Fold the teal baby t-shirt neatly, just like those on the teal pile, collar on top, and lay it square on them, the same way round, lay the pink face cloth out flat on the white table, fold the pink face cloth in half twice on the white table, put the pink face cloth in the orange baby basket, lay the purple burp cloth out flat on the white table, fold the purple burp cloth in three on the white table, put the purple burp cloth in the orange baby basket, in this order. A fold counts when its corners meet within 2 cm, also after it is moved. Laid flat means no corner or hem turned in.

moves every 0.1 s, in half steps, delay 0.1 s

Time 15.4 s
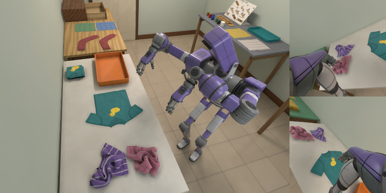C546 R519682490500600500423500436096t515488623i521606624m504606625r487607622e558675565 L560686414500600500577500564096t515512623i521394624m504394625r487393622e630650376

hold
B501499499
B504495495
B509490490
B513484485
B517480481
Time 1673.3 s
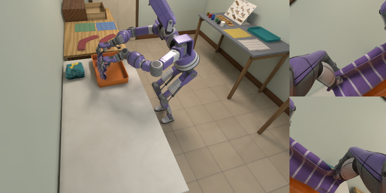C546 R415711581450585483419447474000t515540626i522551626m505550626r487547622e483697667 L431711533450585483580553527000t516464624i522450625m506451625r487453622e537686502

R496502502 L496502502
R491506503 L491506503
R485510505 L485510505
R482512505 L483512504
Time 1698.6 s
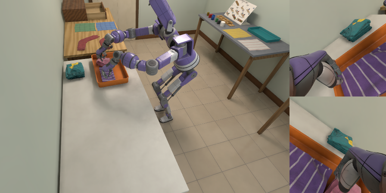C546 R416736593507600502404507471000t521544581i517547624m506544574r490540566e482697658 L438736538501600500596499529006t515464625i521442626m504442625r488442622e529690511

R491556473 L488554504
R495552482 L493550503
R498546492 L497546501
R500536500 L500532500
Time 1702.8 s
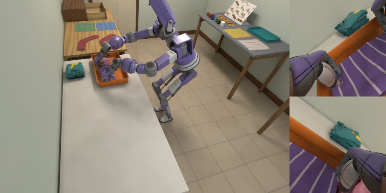C546 R410751590507600502404507472000t521544581i516555627m506544574r490540566e484701649 L435751539500600500596500528013t515467625i521438626m504441626r488442622e528697515

R502462501500498500500i501493498 L500464500t500497499i500505499
R502460501i501493498 L501462503
R504460505500496500500 L504462505501502498500t500499500
R507464512499496502500 L506464509
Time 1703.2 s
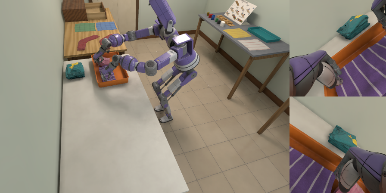C546 R410743590507600502405507471000t521544581i517547624m506544574r490540566e483698650 L435743540500600500596500528007t515464624i521442625m504442625r488442622e528694514

R510464518499496502500 L510464511500506500500
R512466522499494502500 L512466515500508500500
R514464526501492503500 L513464516500508500500
R518466528499492504500 L516464520500510500500e505478489
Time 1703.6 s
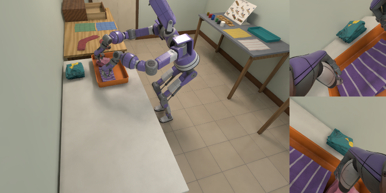C546 R412735594505600502406505467000t521544581i517547624m506544574r490540566e482697656 L438736542501600500597499524007t515464624i521442625m504442625r488442622e528691512

R520468532498492503500 L519468522500512500500
R519472534498492503500 L519470522500512500500
R517476533498492503500 L519472522501510498500
R515482529499492502500 L517478518500510500500
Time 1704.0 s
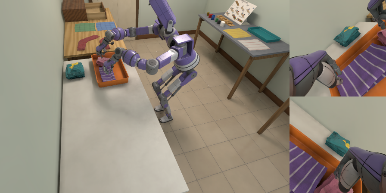C546 R416729600501600501408502462000t521544581i517547624m506544574r490540566e483696665 L441729546500600500599500516007t515464624i521442625m504442625r488442622e529688510

R512486522499494502500 L513486513500508500500
R508492513e503492521 L509492508
R504496505 L502496504
hold
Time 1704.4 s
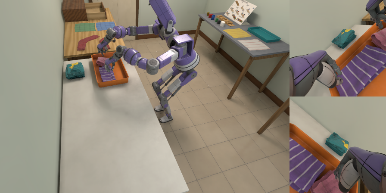C546 R418726604500600501409500459000t521544581i517547624m506544574r490540566e485696672 L444726549500600500599500512007t515464624i521442625m504442625r488442622e530686509

hold
hold
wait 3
R508506498498502503500 L502504501500498500500
R521510497498506506500 L503512499500494500500
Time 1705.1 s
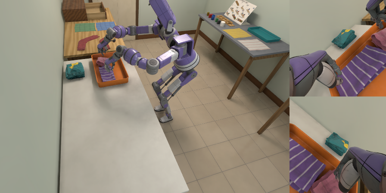C546 R418726604500600501409500459000t521544581i517547624m506544574r490540566e485695672 L444726549500600500599500512007t515464624i521442625m504442625r488442622e530686509

R534518496495510511500 L504520501500488500500
R543524492493512515500 L504528501500484500500
R549534491494512517500 L506536502498484499500
R550540489494512520500 L506542499498484499500
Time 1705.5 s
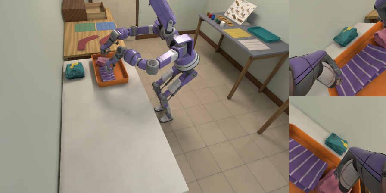C546 R424730603493600497407492465000t521544581i517547624m506544574r490540566e487700677 L444730549500600500598500519007t515464624i521442625m504442625r488442622e530688510

R548546488492508519500 L506544499500488500500
R541550488492504519500 L504546501500492500500
R536556488493502522500 L504548501e503518502
R531560489495502523500 L502552501e503518502
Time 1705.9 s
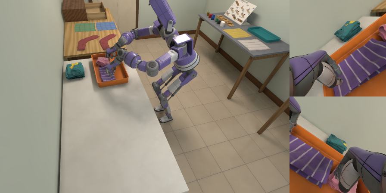C546 R433738601478597493407477471000t521544581i517547624m506544574r490540566e492708682 L445739549501600500596499528007t515464624i521442625m504442625r488442622e530693511

R520556491495500516500 L500548500e502520504
R508550495497500508500 L500544500e501520506
R501540498 L500536500
R500526500 L500526500
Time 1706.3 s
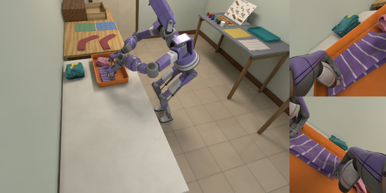C546 R437750599467594490410466473000t521544581i517547624m506544574r490540566e497716683 L446749549501600500596499528007t515464624i521442625m504442625r488442622e531697511

R500514500
L500504500
hold
hold
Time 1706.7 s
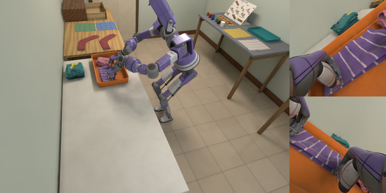C546 R437753599467594490410466473000t521544581i517547624m506544574r490540566e498717683 L446752549501600500596499528007t515464624i521443625m504442625r488442622e531699512

hold
hold
R499502502 L500502500
hold
R500504500 L500504500
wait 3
Ri500502501
R500500500 L501502498m501501500
L502502497
L503502495
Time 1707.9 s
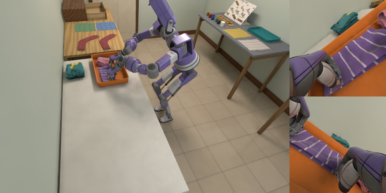C546 R438754599467594490410466473000t521544581i517548625m506544574r490540566e498718683 L446752549501600500596499528006t515464624i521443625m504442625r488442622e531699512

R497502501 L504502493
Ri499501500 L503504492
L503504492t499500500
R500502500 L503504492499500502500m499499500
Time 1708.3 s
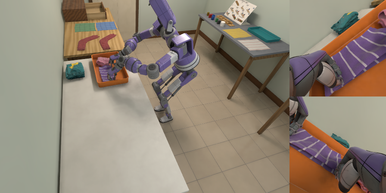C546 R437754599467594490410466473000t521544581i517548624m506544574r490540566e498718683 L446753548501600500596500528006t516463624i521443625m505443625r488442622e532699511

Ri499500500 L503504492t498501500i499500500
R500502500i500501501 L503504492
Lt497501501
hold
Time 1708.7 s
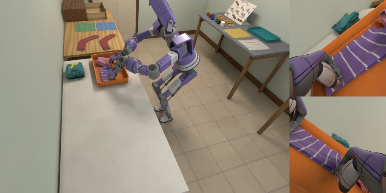C546 R437754599467594490410466473000t521544581i517548625m506544574r490540566e498718683 L447753547500600500596500528005t516463624i520443625m504442625r488442622e533699510

hold
Ri499501500 L501504498t497502500
Li501500500
L501502498
R500500500501500498500i499503501 L502500497t497503500
hold
